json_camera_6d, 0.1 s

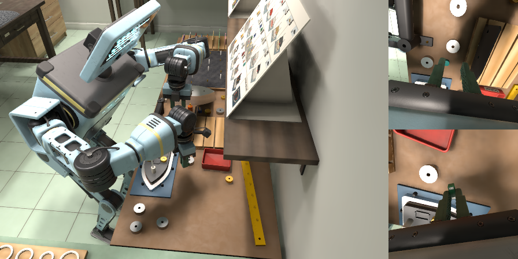R -37 122 1094, 1 76 65, 40 60 -70, 11. L -66 -80 1248, 1 76 65, 99 8 -11, 31. Base. Camera 862, -1 -76 -65
{"right": {"position": [-0.037, 0.122, 1.094], "rotation": [0.916, -0.267, 0.301, 0.402, 0.595, -0.696], "gripper": 0.011}, "left": {"position": [-0.066, -0.080, 1.248], "rotation": [0.141, -0.646, 0.750, 0.990, 0.085, -0.113], "gripper": 0.031}, "base": [0.000, 0.000, 0.000]}

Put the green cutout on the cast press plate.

{"right": {"position": [-0.071, 0.095, 1.092], "rotation": [0.773, -0.416, 0.479, 0.634, 0.501, -0.589], "gripper": 0.000}, "left": {"position": [-0.066, -0.080, 1.248], "rotation": [0.141, -0.647, 0.750, 0.990, 0.085, -0.113], "gripper": 0.031}, "base": [0.000, 0.000, 0.000]}
